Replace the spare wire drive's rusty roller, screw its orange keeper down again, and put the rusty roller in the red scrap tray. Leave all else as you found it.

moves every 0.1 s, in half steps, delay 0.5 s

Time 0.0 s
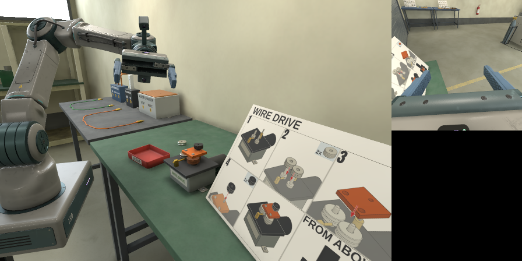C518 R477515382519531407404485476110e382486463

hold
R500498500
R504492499499498498500
R508482497497494497500e490492491
R511468496495488493500e482488485
R517456494493482492500e475482477
R521444494491478488500e471480472
R527436492490474489500e468474465
R531428493489470487500e464472458
R536426493489466487500e463470450
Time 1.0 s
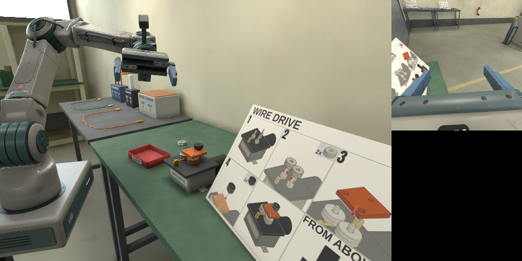C518 R478513382521530407405486474110e381485461

R539428497489462487500e463468443
R542430500490458489500e466466436
R547438502488456491500e470466428
R553452506490452495500e477468423
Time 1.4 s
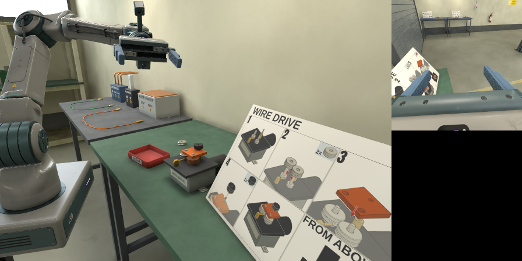C518 R482502380538522410409491459110e374480454

R557470511492450501500e485468418
R557488516493448505500e494470417
R557510522495448510500e502472416
R555536533499446515500e509476420
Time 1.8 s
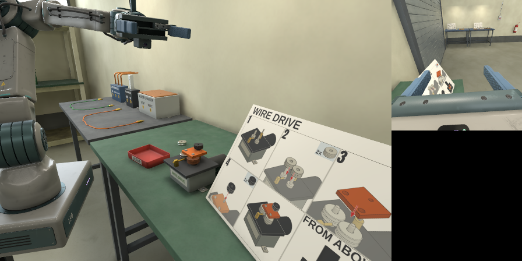C518 R491487380562513423423494437110e367473441

R550562561504442522500
R537584597508436529500
R520598633511434536500e519486442
R499606645511436543500e524490453
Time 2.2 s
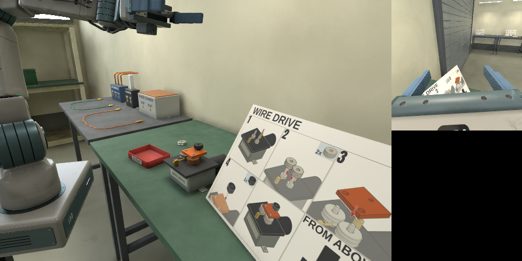C518 R502483382585510448449489415110e366466424

R480612633506444547500e530492459
R466612606502454548500e534492460
R461610576499464549500e541492466
R461606550494474547500e546494473
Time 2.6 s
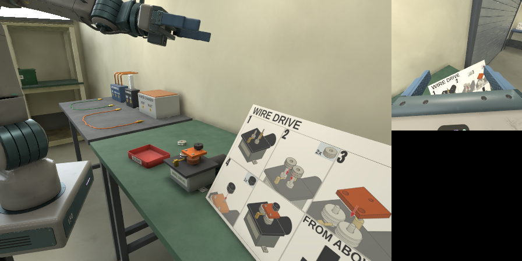C518 R511497397595527486489487401110e369463410

R462600531488480545500e548496479
R461590516484486540500e546498486
R462580507483490536500e542500491
R466570500482492532500e537500497
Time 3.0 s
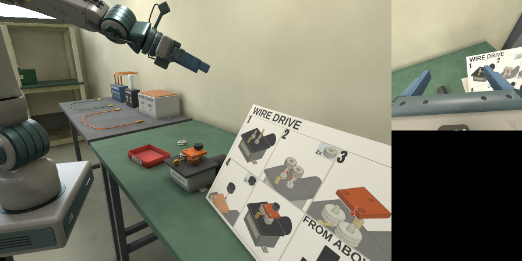C518 R506522423578559522530495405110e376461403

R470560494480494528500e536502500
R475548490481496524500
R480538490485498518500
R484528491488500513500
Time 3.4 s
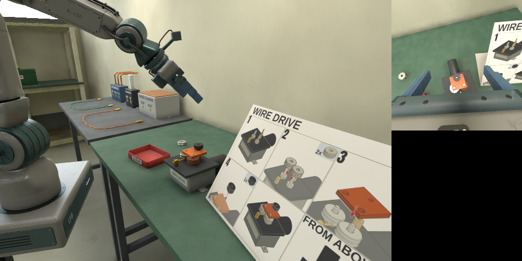C518 R498540427555580522542497409110e385461399

R488520491491500510500
R494510496
hold
hold
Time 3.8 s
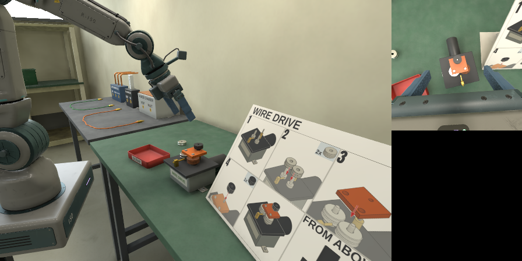C518 R493551425540591513545493411110e391461400

R503502501498500501460
R515510505498502507460
R529522511498504513461
R547538517496508529500
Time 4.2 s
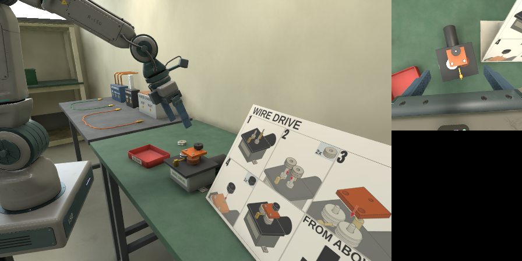C518 R491553424536593509546491411110e392461400

R552552522493514541500e631530534
R551564522491516546500e638544548
R538568518491514541500e620550555
R522560509494510525500e581540541
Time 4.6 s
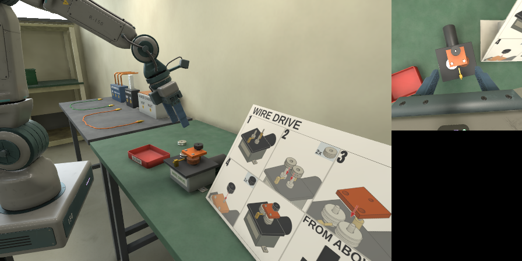C518 R494555425532594508545492411050e398462401

R510548503498504511500e542524523
R502536499e518512515
R500530500e510508516
R500520500e503504514
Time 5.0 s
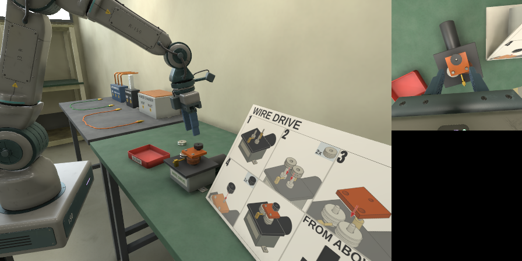C518 R503567429505600501537499407050e424469409

hold
hold
hold
hold
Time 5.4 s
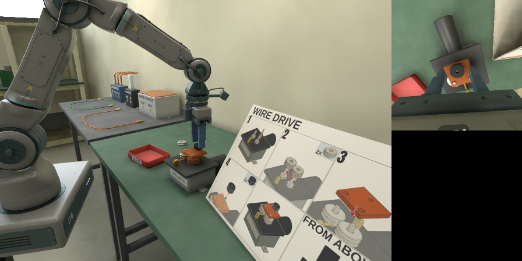C518 R505576430499600500535500406050e430473414

R500500500500500500468
hold
hold
hold
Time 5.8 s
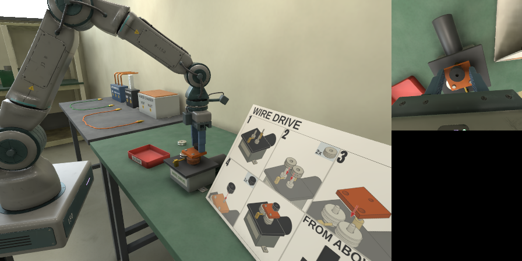C518 R505577430500600500535500406050e430473414

R501500502500476500500
R500500500500432500500
R500500500499396498500
R500498500499382498500
R500498500499382498500
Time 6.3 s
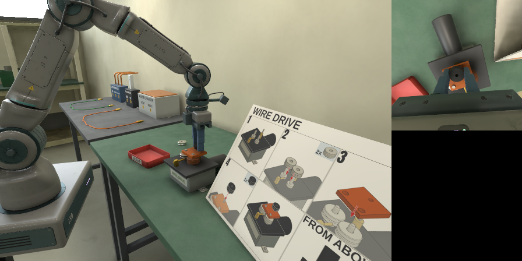C518 R505577429500600500535500406028e430473414

R500498500500382500500
R498498501502380499500
R498498501502380499500e506500470
R498498501500380500500
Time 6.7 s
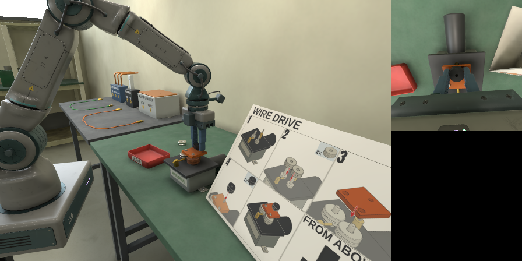C518 R505577429500600499576500435028e431473411

R498498501499382498500
R498498501501382497500
R498498501502382499500
R498498501500380500500
